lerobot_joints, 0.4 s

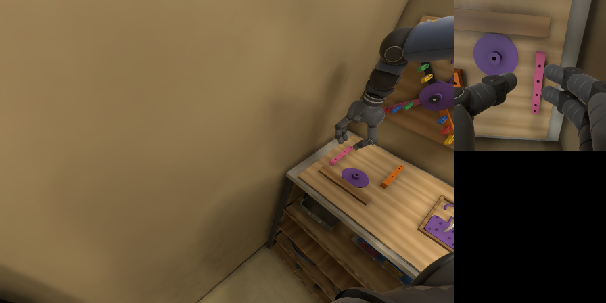R joints -28 115 10 109 -64 13 97, 615 -657 984, 0 0 -100, 92 39 0, 31, tips 0 -28 176, 15 26 178, -15 26 178. Torso joints 721. Base. Head -15 44. Camera 148 -42 1540, 69 -18 -70, -26 -97 -1
{"j1.pos": -27.6, "j2.pos": 115.2, "j3.pos": 9.5, "j4.pos": 108.7, "j5.pos": -63.5, "j6.pos": 13.3, "j7.pos": 97.2, "grip.pos": 21, "thumb_x.pos": 0.0, "thumb_y.pos": -28.0, "thumb_z.pos": 176.2, "index_x.pos": 15.2, "index_y.pos": 25.8, "index_z.pos": 177.9, "middle_x.pos": -15.2, "middle_y.pos": 25.8, "middle_z.pos": 177.9, "t1.pos": 721.1, "forward.pos": 0.0, "left.pos": 0.0, "turn_left.pos": 0.0, "pan.pos": -15.1, "tilt.pos": 43.9}

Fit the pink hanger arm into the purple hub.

{"j1.pos": -27.4, "j2.pos": 115.0, "j3.pos": 9.5, "j4.pos": 108.9, "j5.pos": -63.5, "j6.pos": 13.2, "j7.pos": 97.2, "grip.pos": 21, "thumb_x.pos": 0.0, "thumb_y.pos": -27.8, "thumb_z.pos": 176.2, "index_x.pos": 15.2, "index_y.pos": 26.3, "index_z.pos": 177.8, "middle_x.pos": -15.2, "middle_y.pos": 26.2, "middle_z.pos": 177.8, "t1.pos": 721.1, "forward.pos": 1.1, "left.pos": 0.2, "turn_left.pos": 1.1, "pan.pos": -15.1, "tilt.pos": 43.9}
